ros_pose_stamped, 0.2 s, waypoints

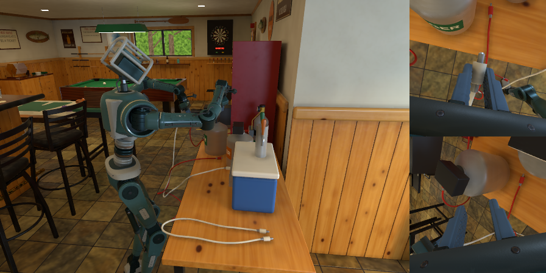R 603 -31 1208, 31 56 -77, 7 -82 -57, 33. L 486 174 1101, 29 -20 -93, -56 -83 1, 18. Base. Camera -211 -1372 1605, 43 83 -36, 88 -47 -1
right_pose: {position: {x: 0.6035, y: -0.0309, z: 1.2077}, orientation: {x: -0.940, y: 0.014, z: -0.159, w: 0.301}}
right_gripper: {position: 0.0328}
left_pose: {position: {x: 0.4861, y: 0.1742, z: 1.1008}, orientation: {x: 0.940, y: -0.288, z: 0.173, w: 0.056}}
left_gripper: {position: 0.0175}
base: {forward: 0.0000, left: 0.0000, turn_left: 0.000}

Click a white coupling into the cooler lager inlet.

right_pose: {position: {x: 0.6033, y: -0.0308, z: 1.2078}, orientation: {x: -0.940, y: 0.014, z: -0.159, w: 0.301}}
left_pose: {position: {x: 0.4858, y: 0.1744, z: 1.1012}, orientation: {x: 0.940, y: -0.288, z: 0.172, w: 0.055}}
left_gripper: {position: 0.0004}
base: {forward: 0.0141, left: 0.0312, turn_left: -0.011}
